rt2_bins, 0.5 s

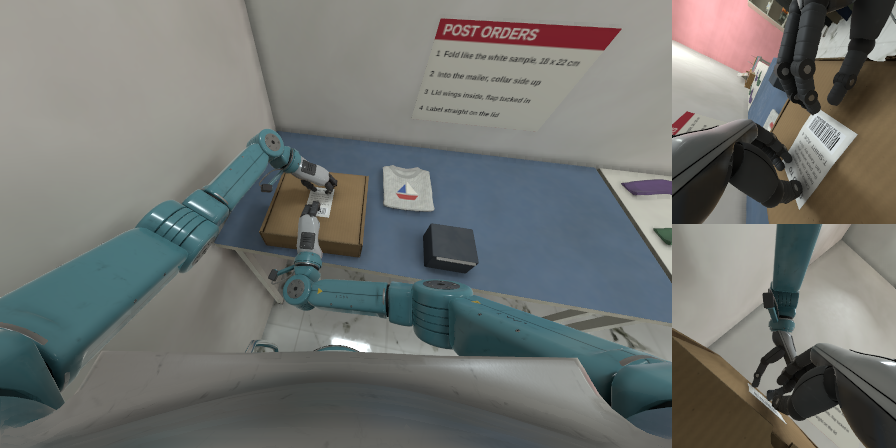R 486 70 102, 83 -8 -55, 54 -6 84, 16, tips 13 41 123, 21 72 125, 4 72 125. L 600 56 96, 33 -10 -94, 14 99 -5, 26, tips 15 -27 124, 21 -68 125, 4 -67 125. Base. Camera 116 1 620, 56 1 -83, 1 -100 0

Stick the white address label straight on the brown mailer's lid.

0 128 128 128 128 128 128 213 128 128 128 128 128 128 128 128 128 115 130 133 132 136 128 186 128 128 128 128 129 129 128 128 128 128 128 128
